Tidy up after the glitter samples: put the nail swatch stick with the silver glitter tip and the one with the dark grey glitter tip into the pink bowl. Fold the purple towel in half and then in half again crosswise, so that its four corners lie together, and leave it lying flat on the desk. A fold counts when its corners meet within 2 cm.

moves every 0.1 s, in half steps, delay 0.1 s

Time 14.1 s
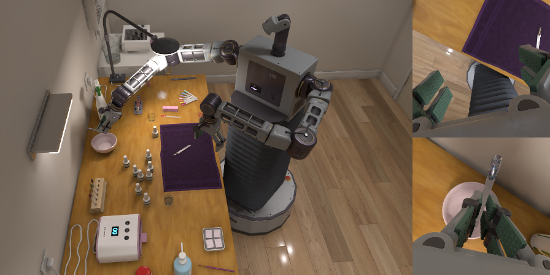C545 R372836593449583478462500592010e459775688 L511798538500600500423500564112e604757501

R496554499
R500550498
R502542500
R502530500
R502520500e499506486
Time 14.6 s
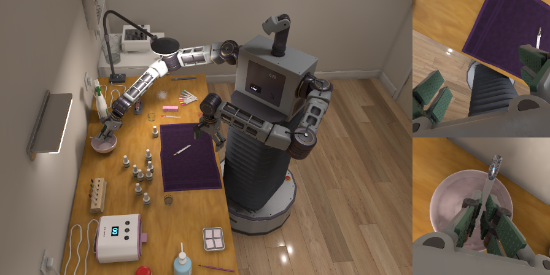C545 R371851592449583478461500592010e460781684 L511798538500600500423500564112e604757501

R502508501
hold
hold
hold
hold
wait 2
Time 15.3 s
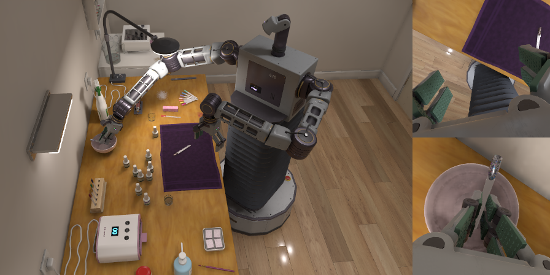C545 R371855592449583478461500592010e460781683 L511798538500600500423500564112e604758501

R502494501
hold
hold
hold
R502494500500500500513
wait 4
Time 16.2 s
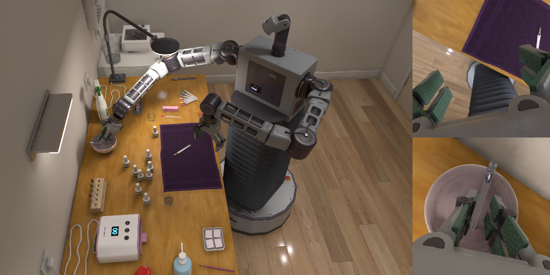C545 R371854592449583478461500592023e460781683 L511798538500600500423500564112e604758501

hold
R520460508
R536424514
R547414516
R560428512501498498504
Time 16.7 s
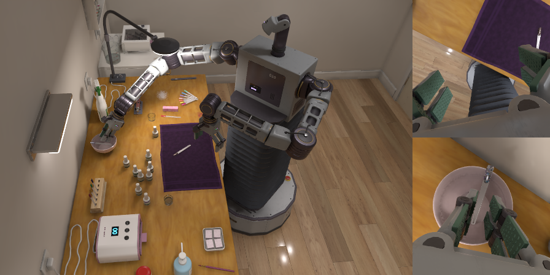C545 R375847594449583478461500592023e460778689 L511798538500600500423500564112e604758501

R583454505506494492500
R604474498509490486505
R617488493510488483500
R626494493510490483504
R628498494510490483500
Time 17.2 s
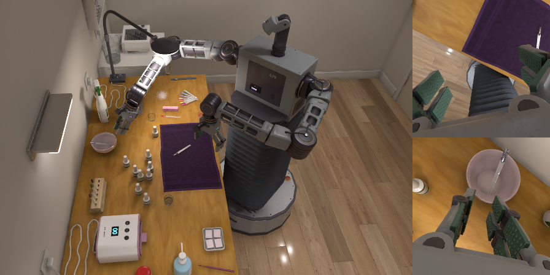C545 R398836595457588480456499590031e462770699 L511798538500600500423500564112e604758501

R628498494512488483504
R628498492512488481500
R628498492512488481504
R624498493510490481500e495502487
R620500494510490481504
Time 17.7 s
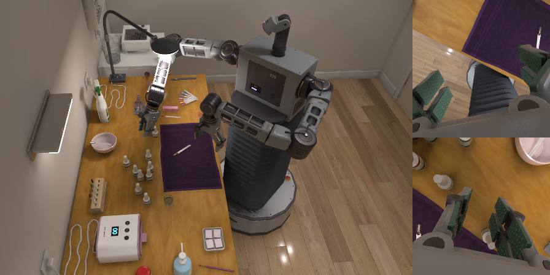C545 R432836593472595486446497584043e463769701 L511798538500600500423500564112e604758502

R612502494512488483500
R608510495512488483504
R614522494510488483500
R623538491510488481504
R614562494512490483500
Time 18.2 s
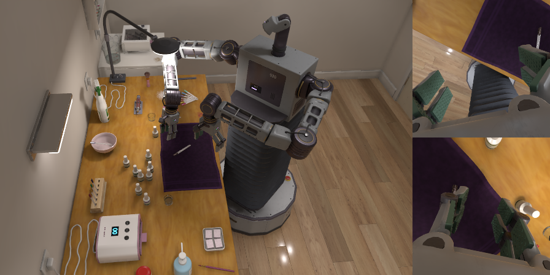C545 R463838592489599493437498578052e462773696 L511798538500600500423500564112e604757502

R591572495511490485500
R553548498506494490500
R516514498501498496500
R502498501
hold
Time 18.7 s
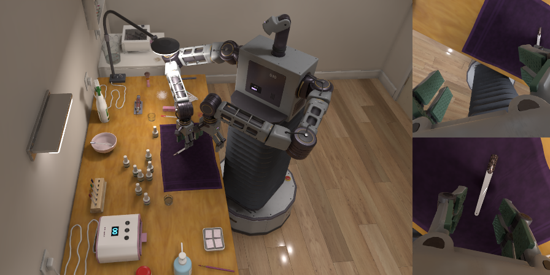C545 R482852591500600500432500574056e462782689 L511798538500600500423500564112e603757502

R502496500500500500483
R502504500
R502510501500500500472
R502516501
R502520501
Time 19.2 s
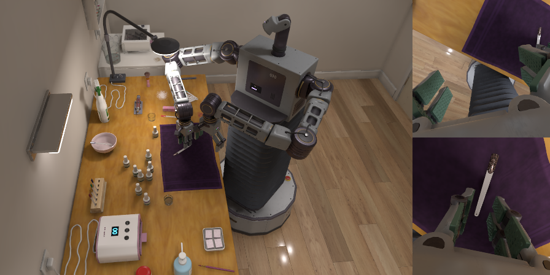C545 R482853591500600500432500573027e462783689 L511798538500600500423500564112e603757502

R502528501
R502530500
R502524500
R502516500
R502506501
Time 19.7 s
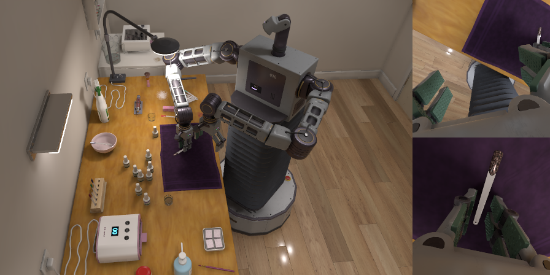C545 R482861591500600500432500573026e463785688 L511798538500600500423500564112e603757502

R502500501
hold
hold
R502498501500500500490
R502498501500500500490
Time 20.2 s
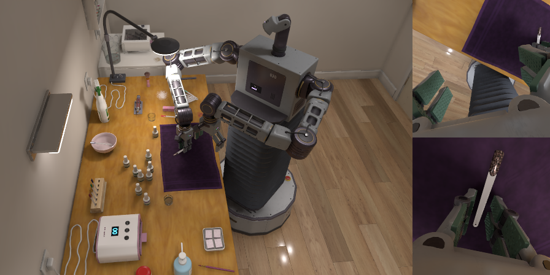C545 R482862591500600500432500573026e463785688 L511798538500600500423500564112e603757502

R502498501500500500490
R502496501500500502492
R502496501500500502493
R502498500500500500495
R502498500500500500495
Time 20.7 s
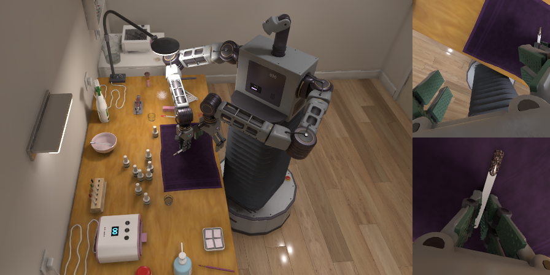C545 R482862591500600500432500573010e463785688 L511798538500600500423500564112e603757502

R502496500500500500495
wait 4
R502498501
R502500501
hold
hold
R496456501
R488414501
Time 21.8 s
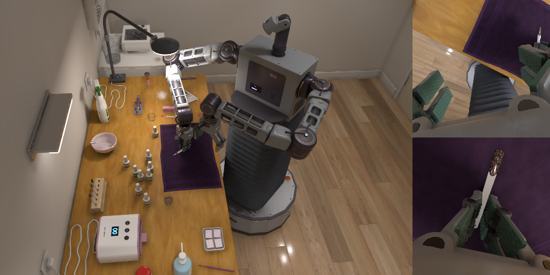C545 R482862591500600500432500573010e463785688 L511798538500600500423500564112e603757502

R479404499e489464505
R471414499500500500500e490466502
R448430498497504505500
R428452499492506510500
R407470499491510514500
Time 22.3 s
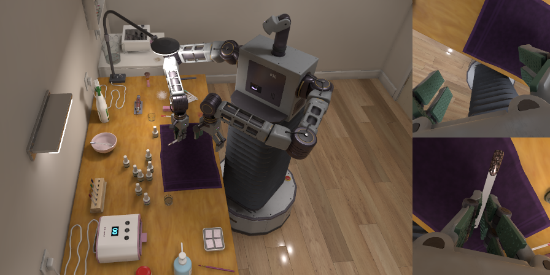C545 R473841591499600499433500574010e461777691 L511797538500600500423500564112e603757502

R393482501490512517500
R387488498488512519500
R383490499488510519500
R385492499488510519500
R385492499488512519500
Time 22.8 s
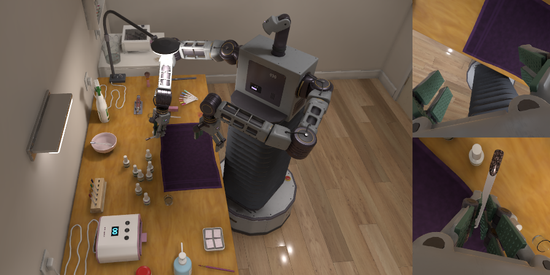C545 R444837590484598490441498580010e461772696 L511798538500600500423500564112e604757502

R383492499488512519500
R383490499488512519500
R385490499490512519500
R385490499490510519500
R385490499488510519500e493508477
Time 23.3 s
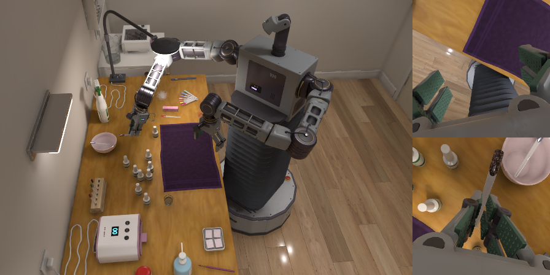C545 R411835589467593483450498587010e461772695 L511798538500600500423500564112e604757501

R385490499488512519500
R387490498488512519500
R395492498488510519500
R436494499493506512500
hold
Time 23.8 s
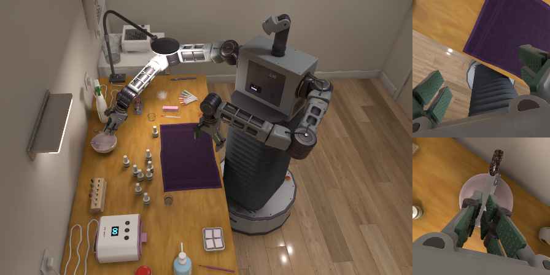C545 R379834589451584478460500592010e459775688 L511798538500600500423500564112e604757501

R502494500
R504494501500500502500
hold
R502502500
R500524498
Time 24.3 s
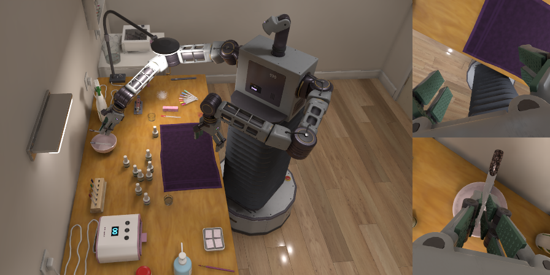C545 R376834589448583478461500592010e459776687 L511797538500600500423500564112e604757501

R498546499
R496558501
R494558501
R496550501
R498544500
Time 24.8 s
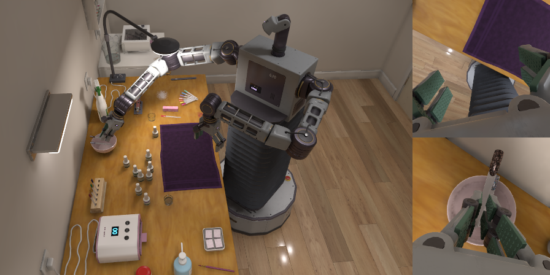C545 R374846589449583478461500592010e460780684 L511798538500600500423500564112e604757501

R500532502
R502520501
R504508501
hold
hold
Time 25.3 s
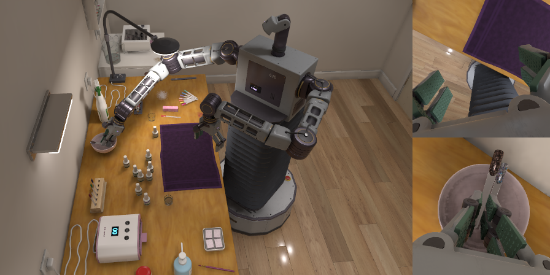C545 R374855589449583478461500592010e460783682 L511798538500600500423500564112e604757501

hold
R502496500
R502496500500500500512
hold
hold
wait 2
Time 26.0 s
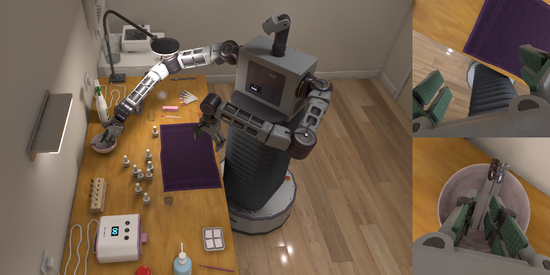C545 R374855589449583478460500592022e460784682 L511798538500600500423500564112e604757501

hold
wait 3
Re504516491
Re511528493
Re512534491
Re510530489
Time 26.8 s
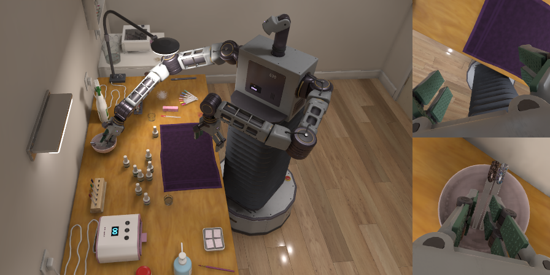C545 R374855589449583478460500592022e461786682 L511798538500600500423500564112e604757501

Re510528489
Re511530487
R504496499e513532487
Re513532485
Re515534484
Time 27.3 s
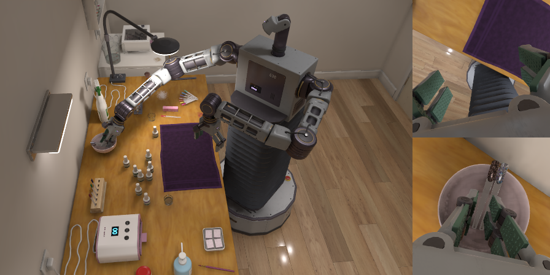C545 R374855589449583478460500592022e464793681 L511797538500600500423500564112e604757501

Re514532482
Re516532482
Re516532480
Re517532477
hold
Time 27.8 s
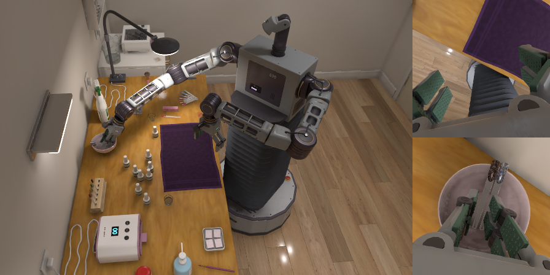C545 R374855589449583478460500592022e469802679 L511798538500600500423500564112e604757501

hold
R502496501
hold
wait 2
R504490501 L504492501
R502480501e502492489 L504482501e496482501
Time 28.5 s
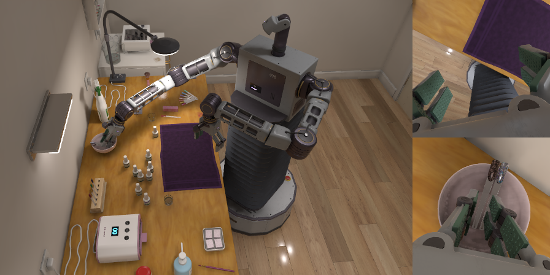C545 R374855589449583478461500592022e470804678 L511798538500600500423500564112e604757501

R502468501e502476489 L502470500e496468501
R502456500e500462490 L502458500e496460501
R504450499e498458492 L504450501e496458501
R504448499e498458492 L504446501e496456501
R504452501e500462492 L502454501e497460503
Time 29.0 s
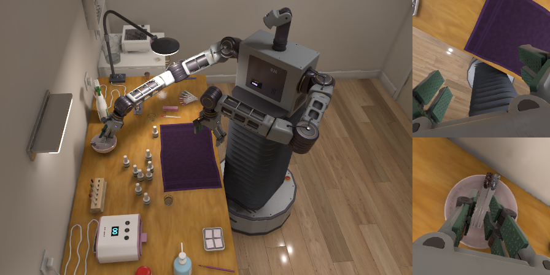C545 R374845589449583478461500592022e470796678 L511787538500600500423500564112e604749501

R502456501e500462492 L502458500e497462503
R502458501e500462490 L502458500e496462501
R502456500e500460490 L504458499e496460501
R504454499e498458492 L504456501e496458501
R504456501e500460492 L504458501e496462501
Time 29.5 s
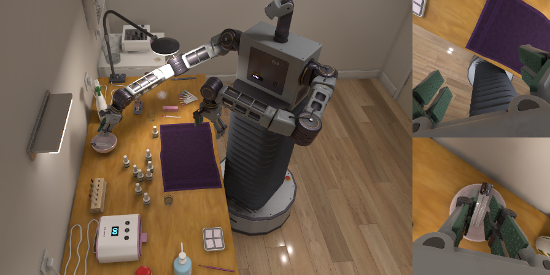C545 R374834588449583478461500592022e470785678 L511776538500600500423500564112e604737501

R502454501e500460492 L502456501e497460503
R502454501e500460490 L502456501e497460503
R502456501e500460490 L504458501e496460501
R504456499e500460490 L504456499e496460501
R504454499e498460490 L504456499e496460501
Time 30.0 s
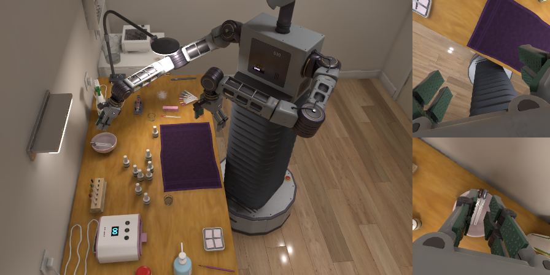C545 R374822589449583478461500592022e470774678 L511764538500600500423500564112e604726501

R504458501e500462492 L504460501e496462501
R502466501e502464489 L502466501e496466501
R502474501e501468487 L502476501e497472503
L504488501
R504496501
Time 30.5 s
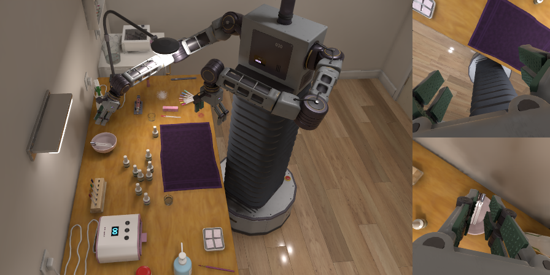C545 R374813589449583478461500592022e470763677 L511756538500600500423500564112e604716501

L504500499
hold
hold
R541494517500502500500 L498530499500492500492
R582500534498510499500 L488566495500482500483
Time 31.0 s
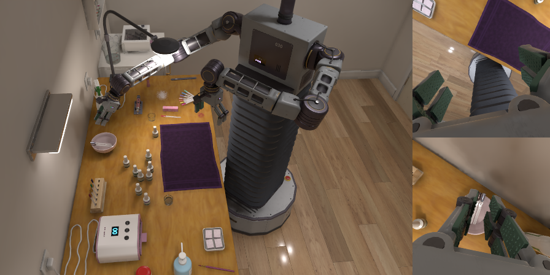C545 R375814589449583478461500592022e470763677 L511757538500600500423500564112e604715501

R598508543494526491500 L486582491500478500500
R599516544492542485500 L486578491499480502490
R598520543490550484500 L487580489499480502500
R602524542490554482503 L487582487500478500490
R601522544492554481503 L485578489500480500500
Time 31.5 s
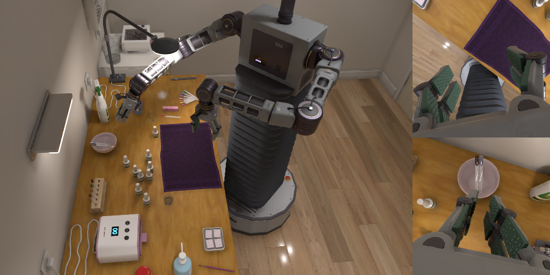C545 R401818600452587488493509599022e478766693 L506780535500600500412500547085e602724503

R603522545492554481500e539526524 L486580491500480502490
R605524545490554482500e543526525 L486580493499480502500
R603524545490554482500 L488578491499480502490
R603522545492552481500 L486576491500480502500
R603524545492552481500 L488580491500478500490
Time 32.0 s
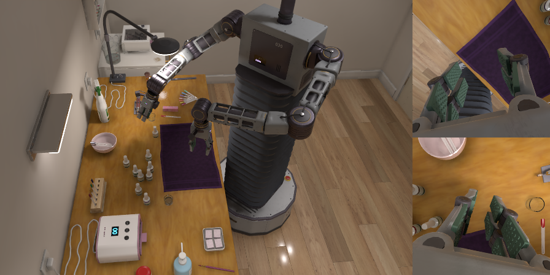C545 R428825613465594501543516589025e491774702 L501803533500600500404500529061e599734507

R600524542492554483500 L486578491498478500500
R598524541492554483500 L486578491499480502491
R591522538490554482500e573530512 L486580491500480502500
R587524537490554482500e574526509 L486578491500480502491
R596536541492552481500e592522513 L486578491499480502500
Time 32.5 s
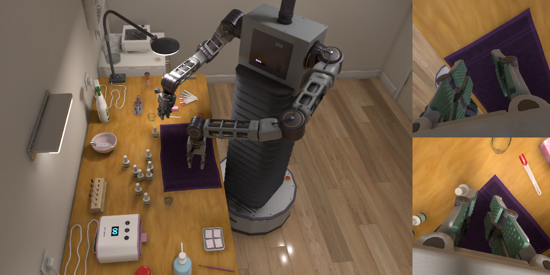C545 R453832624482598505582512555025e511782708 L496826530501600501400501510042e594744513

R610548546492552481500e611516519 L486580491499478502490
R606558547490552484500e615510516 L488580491499478502500
R587562539490548486500e602506507 L488572493499482502500
R551538523495530489500 L493542496500490500500
R514510507499510496500 L498510499500496500500
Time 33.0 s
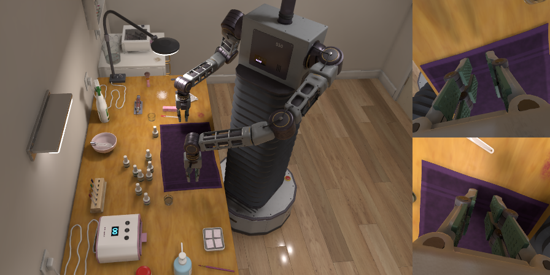C545 R478847635499600500599501511025e540786713 L492847528500600500400501491027e587753524

R500498500
hold
hold
hold
L504494501
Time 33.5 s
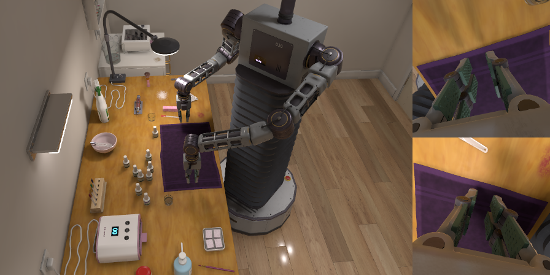C545 R478847636500600500600500510025e543786713 L492848528501600500400501490027e586754525

L506492501
hold
hold
hold
R504518499 L500516502
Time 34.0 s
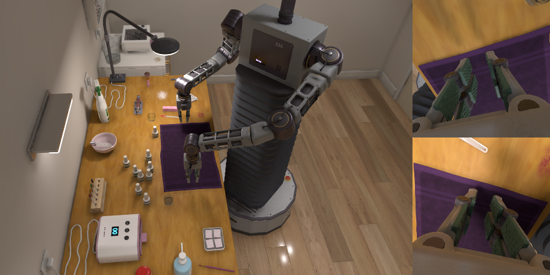C545 R478847636500600500600500510025e543786713 L492847528500600500400500490027e587754525

R503538497 L501538504
R503546497 L501548506
R501544498500498500500 L501546504
R502536500 L500536502
R502528500 L503528503
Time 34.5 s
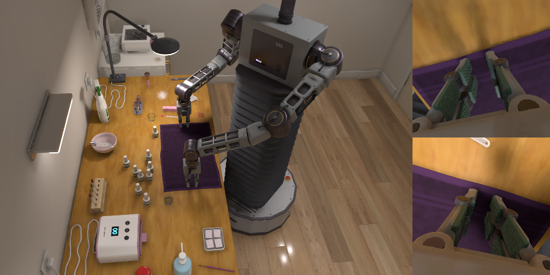C545 R478858635500600500599500511025e543787711 L492858528501600500400501490027e584757531

R504518501e493500497 L502520501
R504512501 L504512501
R504508501 L504506501
hold
hold
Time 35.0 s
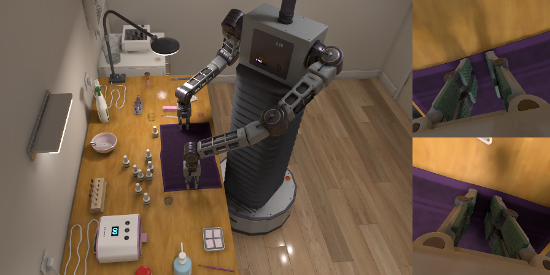C545 R478862635500600500599500511025e542787710 L491862529500600500400500490027e581759535

R504508501500500500497 L504506501500498500494
R504508501500500500490 L504506501500498500490
R504506501500500500490 L504504501500500500500
R502502501500500500497 L504502501500500500493
L504500501
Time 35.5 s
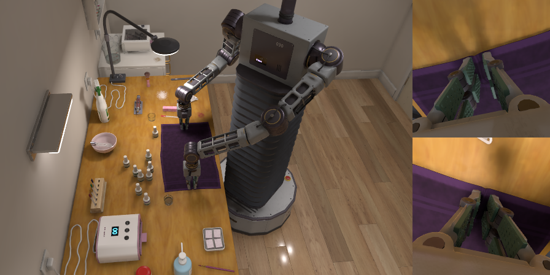C545 R478862635499600500599501511013e543787710 L491862529500600500401500490014e581759535

R504500501501500498494 L504498501500500500494
R504500501500500500494 L504500501500500500494
R502502501500500500500
R502498501 L504498501
R500490502 L502490500500500502500
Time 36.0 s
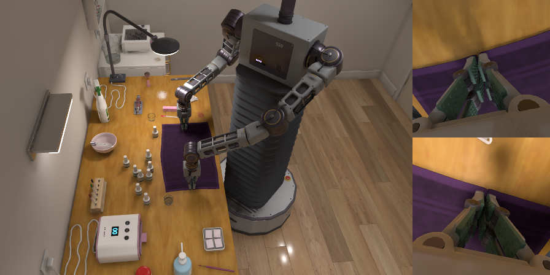C545 R478862635500600500599500511005e543787710 L491862529500600500401500490005e582759535

R492462500500500502500 L491460498499500506490
R479430499499498504500 L481428496498498511500
R473414498499498506500e475496506 L476412495499498515500
R473412498e468498503 L474414496499498515500
R468414495499500504500e467502498 L470418497499498513500
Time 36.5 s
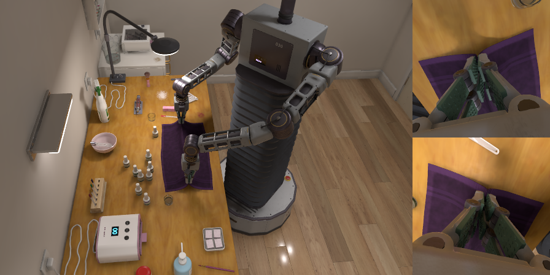C545 R473847634497600500599503512005e540786712 L487847528491600499401491489004e586755526

R462420495499498506500e463502492 L464420496499498513500
R456426496e456504486 L458424496499498515500
R452428495501500504500e451506483 L453428493499500515500
R447428492499500506500e445506478 L447430494499500515500
R445436492e444504478 L447436494497500515500
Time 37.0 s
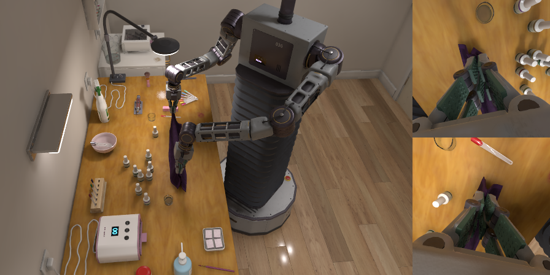C545 R461827633493600499599507512005e530787710 L475827526479598498403479488004e586747521

R453452495499500504500 L455452494497500515500
R469476497 L468476495498500511500
R494516499 L494514499499500506500
R517548502500500502500 L515544503
R536556504501500504500 L535556502
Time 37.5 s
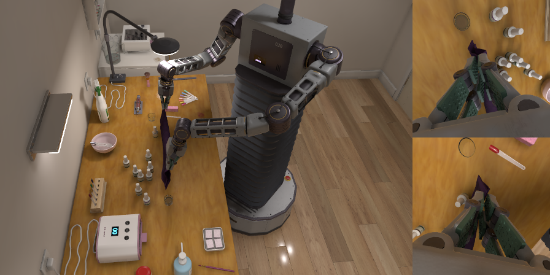C545 R452823632491600499599510512005e522787706 L466823525471596496405471488004e582744524

R547548505499500506500e542496521 L547548505500500498500
R555546506499500506500e547492524 L555546506
R557548507499500504500e550492521 L557548507501500496500
R557548507499500504500e550492519 L557546507
R557548507499500504500e547490518 L557548507501500496500
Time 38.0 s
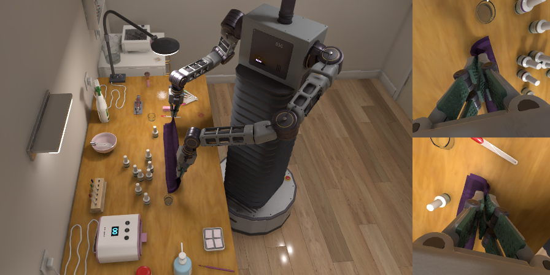C545 R465837633486599499598514512005e535786712 L479837527473596496404473488004e590750520

R557546507499500504500e545490516 L557546505501500496500e533528492
R560546509499500504500e545488516 L557546507501500496500
R557544507499500504500e542488513 L557546507
R557542507499500504500e542488511 L555544508501500498500
R555538508499500504500e537486510 L555538506501500496500
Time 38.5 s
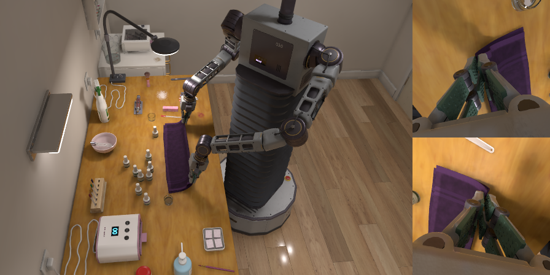C545 R480850635482598498598518512005e548782717 L494851529476597497404476488004e600757517

R555536508 L555534506
R553528506501500504500 L551526506500500498500
R549524507 L549524507501500496500
R531512503499500502500 L531514503
hold
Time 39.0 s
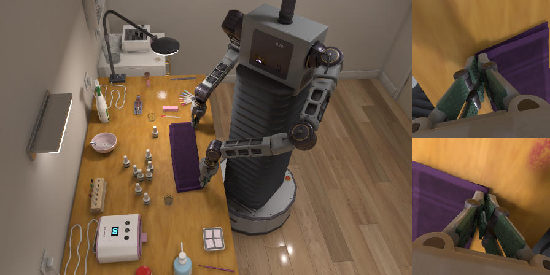C545 R494859637480598498597520512005e559778719 L507859530480598498403479488004e609760514

hold
hold
R500498502
hold
L502498500
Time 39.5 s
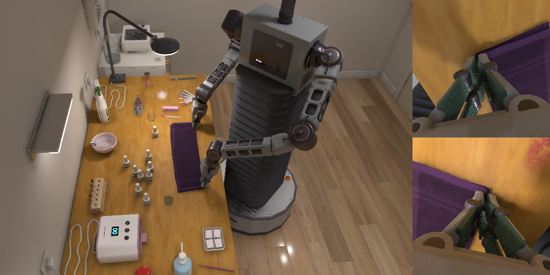C545 R494860637479598497597521512005e560778720 L507860530480598498403480488004e609760514

hold
hold
hold
R504494499500500500510 L502494501499500502511
R504490501500500500524 L504490501499500502525
R506488501 L506488501500500500500
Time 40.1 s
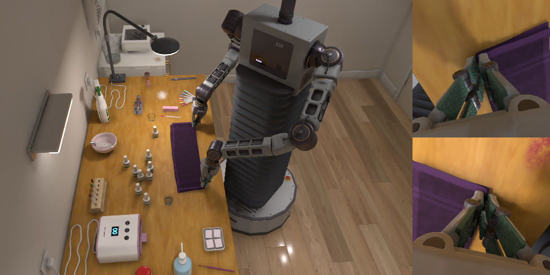C545 R494859637480598497597521512011e560778720 L507859530479598497403479488010e609760514

R506490501 L504490501
L502492501
hold
hold
hold
R498464500502500489500e478506501 L500462500501500487500
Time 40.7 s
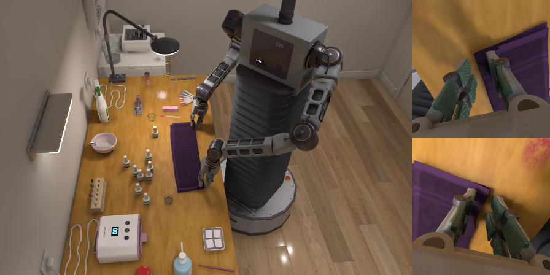C545 R495858637480598497597521512029e560777720 L508858530479598497403479488029e610760513

R495432495503498479500e462514495 L501428498503500477500
R492434473505490478500e448528479 L524424488503502479500
R492454448507482484503e434540462 L556442476503504485503
R496474423505472488500e422548447 L586460463500508492500
R498492406506464492504e431556426 L603472459501508496500
